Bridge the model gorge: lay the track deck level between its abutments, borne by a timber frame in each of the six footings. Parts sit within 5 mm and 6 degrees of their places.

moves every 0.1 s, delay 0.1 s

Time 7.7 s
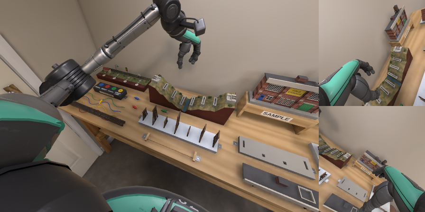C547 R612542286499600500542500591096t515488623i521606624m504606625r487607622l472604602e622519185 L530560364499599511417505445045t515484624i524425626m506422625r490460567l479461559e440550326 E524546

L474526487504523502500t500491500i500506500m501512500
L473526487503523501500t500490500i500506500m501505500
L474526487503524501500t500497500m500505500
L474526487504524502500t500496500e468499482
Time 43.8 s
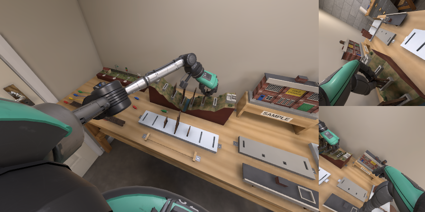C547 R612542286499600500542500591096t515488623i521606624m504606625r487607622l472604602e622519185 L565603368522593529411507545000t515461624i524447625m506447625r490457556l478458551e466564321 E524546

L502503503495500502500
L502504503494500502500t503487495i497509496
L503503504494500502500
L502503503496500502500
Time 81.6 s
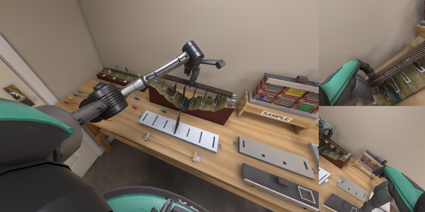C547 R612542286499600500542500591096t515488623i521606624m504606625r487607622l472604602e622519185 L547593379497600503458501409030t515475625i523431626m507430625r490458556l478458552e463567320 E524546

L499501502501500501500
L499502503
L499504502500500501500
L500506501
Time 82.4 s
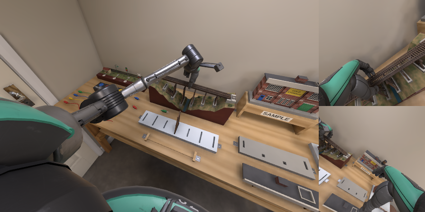C547 R612542286499600500542500591096t515488623i521606624m504606625r487607622l472604602e622519185 L546597381495600503458501409030t515475625i523431626m507430625r490458556l478458552e463567320 E524546

hold
hold
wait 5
L502500499
L503501498
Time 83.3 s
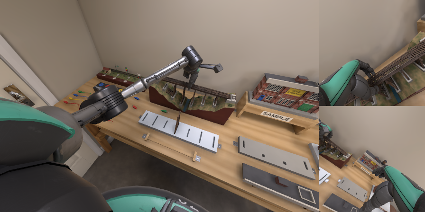C547 R612542286499600500542500591096t515488623i521606624m504606625r487607622l472604602e622519185 L546598381495600503458501409030t515475625i523431626m507430625r490458556l478458552e463568320 E524546

L502502499500500499500
L500503500500500498500
L499503500499500498500
hold
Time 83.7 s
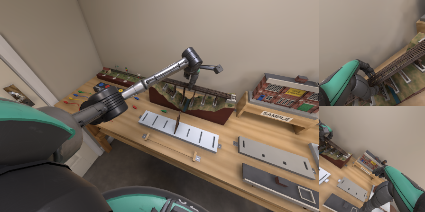C547 R612542286499600500542500591096t515488623i521606624m504606625r487607622l472604602e622519185 L547599380497600503458502409030t515475625i523431626m507430625r490458556l478458552e463568319 E524546

L500501500
hold
hold
hold
Lt500495499i500503499m500503499r500499500
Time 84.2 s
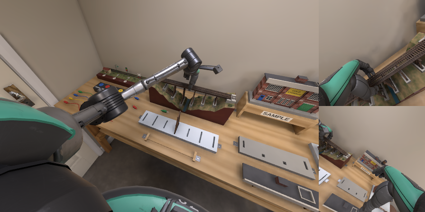C547 R612542286499600500542500591096t515488623i521606624m504606625r487607622l472604602e622519185 L547600380497600502458501409030t515475625i523431626m507430625r490458556l478458552e463569319 E524546

Lt500501500i500501500m500501500r500500499
Li500499500m500499500r500501500
Lt500501500i500498500m500498500r500501500
Lt500501500i500497500m500497500
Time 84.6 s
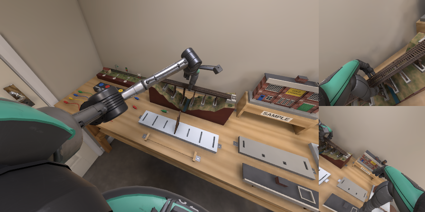C547 R612542286499600500542500591096t515488623i521606624m504606625r487607622l472604602e622519185 L547599380497600502458501409033t515477625i524430626m507430625r490459556l478458552e463569319 E524546

Lt500502500i500497500m500497500r500499500
Lt500505500i500494500m500495500r500501502l500501501
Lr500501506l501503503
Li500497500r500501505l501502506
Ll500500504
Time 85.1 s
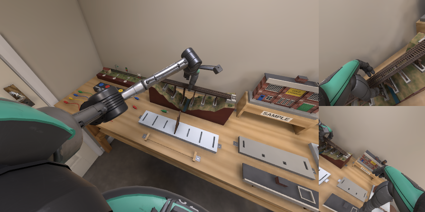C547 R612542286499600500542500591096t515488623i521606624m504606625r487607622l472604602e622519185 L547599380497600502458501409042t515481625i524424626m507424625r490460559l478460553e463569319 E524546

Lr500500502l500500503
Lr500501503l500500502
L500497500r500500502
L499491499r500500502l500500502
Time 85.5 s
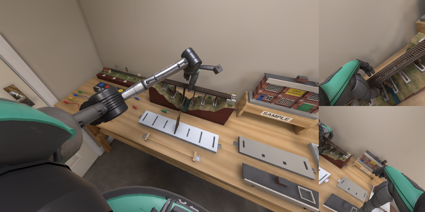C547 R612542286499600500542500591096t515488623i521606624m504606625r487607622l472604602e622519185 L547599380497600502458501409044t515483625i524423626m507424625r490460564l478461558e463569319 E524546

L499480498r500500502
L498468496r500500502l501500501
L496463491
L493466485
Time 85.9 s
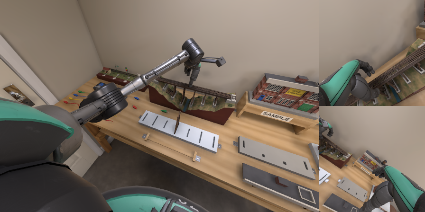C547 R612542286499600500542500591096t515488623i521606624m504606625r487607622l472604602e622519185 L546589379498600503458501409044t515483625i524423626m507424625r490460566l479461560e463566320 E524546

L492474485
L495484489
L497492494
L499497498
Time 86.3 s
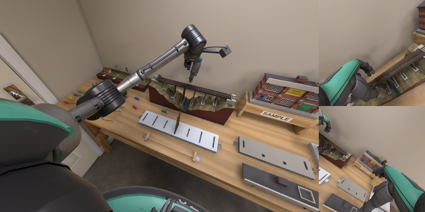C547 R612542286499600500542500591096t515488623i521606624m504606625r487607622l472604602e622519185 L544580374498600503458501409044t515483625i524423626m507424625r490460566l479461560e461564322 E524546

hold
hold
hold
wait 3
L501506503t500503500i500498500m500497500
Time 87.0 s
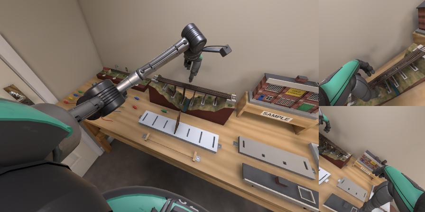C547 R612542286499600500542500591096t515488623i521606624m504606625r487607622l472604602e622519185 L544580373497600502458501409044t515483625i524423626m507424625r490460566l479461560e461564322 E524546

L503515507500500499500
L505527513499500498500
L507535517e503506497
L506534514499501499500
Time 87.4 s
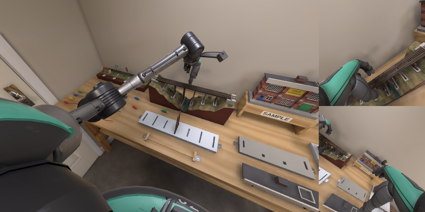C547 R612542286499600500542500591096t515488623i521606624m504606625r487607622l472604602e622519185 L545588377499600501458501409049t515485625i524422626m507421625r490460566l479461560e462566321 E524546

L504529508t500497500i500503500m500503500
L501520503500500499500t500495499i500503499m500502499
L500512500t501491499i500505499m500504499r500499498l500500498
Lt500499500i500501500m500501500r500499500l500501500
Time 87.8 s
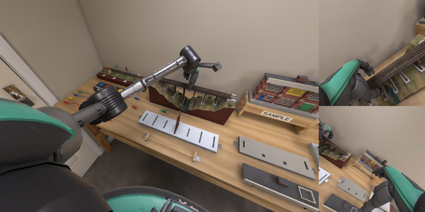C547 R612542286499600500542500591096t515488623i521606624m504606625r487607622l472604602e622519185 L547599380500600500458500409043t515482624i524424625m507423625r490460566l479461560e462568319 E524546

L500501500
Lr500500501l500500501
Lt500496500i500505500m500505500
Li500506500m500510500
Lt500495500i500506500m500505500
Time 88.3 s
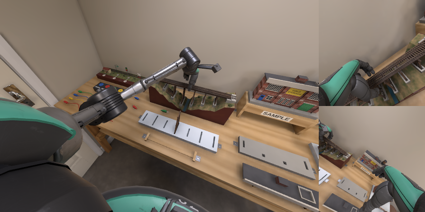C547 R612542286499600500542500591096t515488623i521606624m504606625r487607622l472604602e622519185 L547599380500600501458500409041t515481624i524426626m507424625r490459566l479461560e462569319 E524546

Lt500496500i500505500m500505500
Lt500499500i500502500m500501500
Lt500494499i499503499m499503499r500500499l500500499
Lt501490497i499504498m499505498r500500497l501500497
Lt501489497
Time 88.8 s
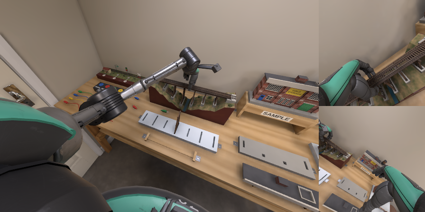C547 R612542286499600500542500591096t515488623i521606624m504606625r487607622l472604602e622519185 L547599380500600501458501409031t515477625i524431626m506431625r490459566l479461559e462569319 E524546

Lt501489498i500506499m500506499r500500497
L500498500r500500497l501500497
L500495500m500506498
L500490500r500500497
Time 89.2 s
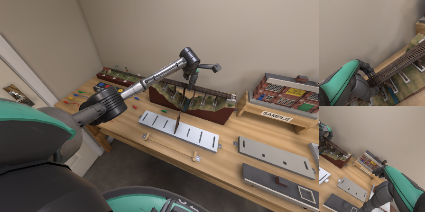C547 R612542286499600500542500591096t515488623i521606624m504606625r487607622l472604602e622519185 L547599380500600501458500409030t515476624i524432625m506432626r490460562l479461556e462569319 E524546

L500485499r500500497l500500498
L499480499
L499480500r500499497l500499498
L500485500
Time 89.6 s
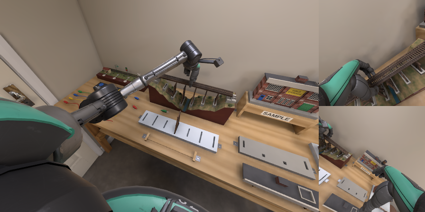C547 R612542286499600500542500591096t515488623i521606624m504606625r487607622l472604602e622519185 L547592380500600501458501409030t515477624i524432625m506432625r490460559l479461553e463567320 E524546

L500492500
L500496500r499499499l500499499
hold
hold
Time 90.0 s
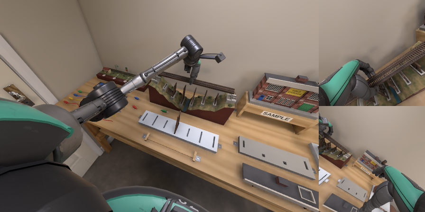C547 R612542286499600500542500591096t515488623i521606624m504606625r487607622l472604602e622519185 L547589380500600501458501409030t515477624i524432625m506432625r490458557l479459552e463565321 E524546

Lr500499499l500499499
hold
hold
L497500493
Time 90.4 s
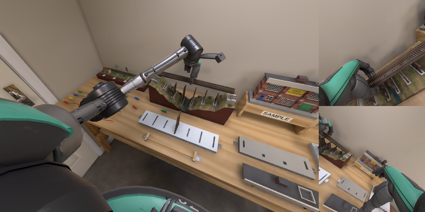C547 R612542286499600500542500591096t515488623i521606624m504606625r487607622l472604602e622519185 L547589380500600501458501409030t515477624i524432625m506432625r490458556l478458551e463565321 E524546

L493500484
L486501472
L481501460500500499500e471513493
L478501453e467514491
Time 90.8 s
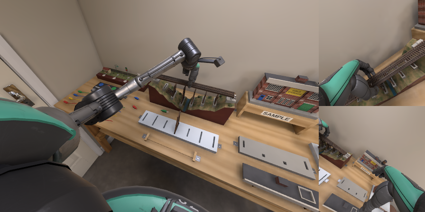C547 R612542286499600500542500591096t515488623i521606624m504606625r487607622l472604602e621519184 L542590372500600501458501409030t515477624i524432625m506432625r490458556l478458551e458569320 E524546

L477502449e469513490
L476503448
L477502449
L477502449499500500500
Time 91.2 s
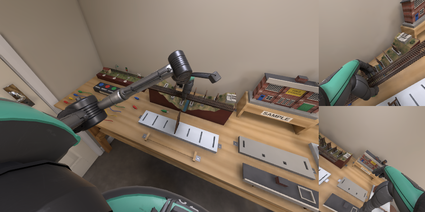C547 R612542286499600500542500591096t515488623i521606624m504606625r487607622l472604602e622519185 L533591350501600502458502409030t515477624i524432625m506432625r490458556l478458551e445574316 E524546

L477502449
L476503449
L477506450499501500500t500488498i499505499m500504499r500499500
L480516455e475505485
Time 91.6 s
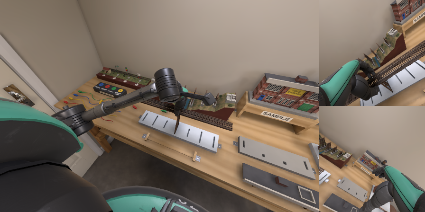C547 R612542286499600500542500591096t515488623i521606624m504606625r487607622l472604602e622519185 L522592329502600502458502409030t515477624i524432625m506432625r490457556l478458551e434579310 E524546

L483527461e475504483
L488540472e476505480
L493549483e479506480
L497554491e484505482
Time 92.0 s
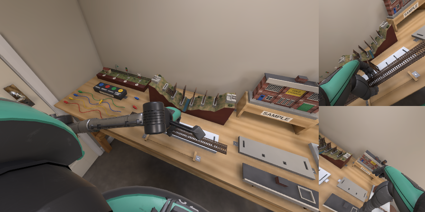C547 R612542286499600500542500591096t515488623i521606624m504606625r487607622l472604602e622519185 L516605315502600501457502410030t515476625i524432626m506431625r490457556l478458551e423581302 E524546

L499553496e489505484
L499544499e493504488
L500534499e496504491
L500522499e498503495
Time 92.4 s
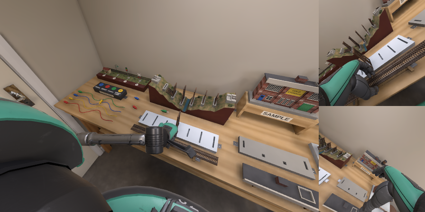C547 R612542286499600500542500591096t515488623i521606624m504606625r487607622l472604602e622519185 L515626313502600501457501410030t515476625i524432626m506431625r490457556l478458551e418583296 E524546

L500511500
L500505500
hold
hold
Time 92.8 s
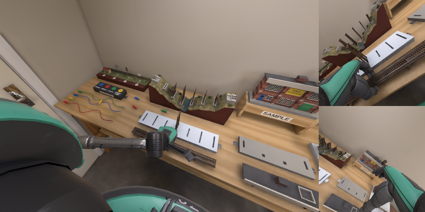C547 R612542286499600500542500591096t515488623i521606624m504606625r487607622l472604602e622519185 L515631313502600501457501410030t515476625i524432626m506431625r490457556l478458551e417584294 E524546

hold
hold
L500500500501499501500
L500502500501498502500
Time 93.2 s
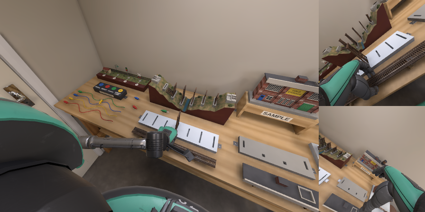C547 R612542286499600500542500591096t515488623i521606624m504606625r487607622l472604602e622519185 L515631313502600501457502410030t515476625i524432626m506431625r490457556l478458551e418584294 E524546

L500502500501498502500
L501502500
L501501500500499501500
Lt501492498i499504499
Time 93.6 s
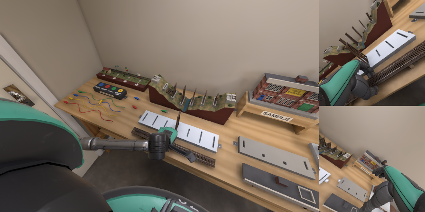C547 R612542286499600500542500591096t515488623i521606624m504606625r487607622l472604602e622519185 L515632313500600502459502409030t515476625i524432626m506431625r490457556l478458551e419585294 E524546

Lt500497500i500501500m500502500
Lt500501500i500499500m500499500
Lt500501500i500498500
Lt500502500i500498500m500498500
Lt500502500i500497500m500497500
